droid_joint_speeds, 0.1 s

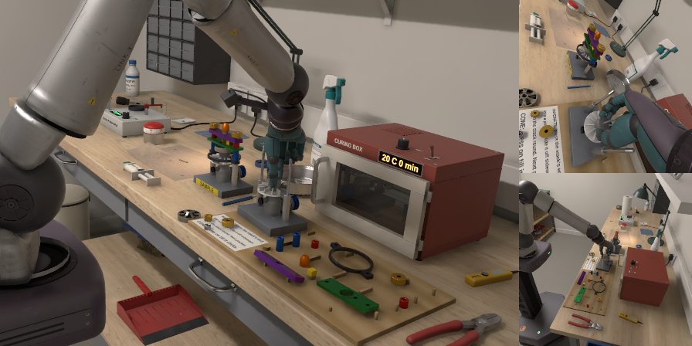R joints 21 29 30 98 22 30 -61, 572 112 108, 0 0 -100, 68 73 0, 22, tips 15 28 124, 24 64 125, 7 67 125, -10 40 66, -22 39 59. Torso joints 665. Base. Camera -97 -702 456, 58 75 -31, 80 -59 7

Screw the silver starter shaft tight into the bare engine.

[0.00, 0.00, 0.00, 0.00, 0.00, 0.00, 0.00, 0.97, 0.009, 0.080, -0.021, -0.008, -0.041, -0.017, -0.010, -0.039, -0.010, 0.000, 0.000, -0.020, 0.007, -0.001, -0.015, 0.000, 0.000, 0.000, 0.00]
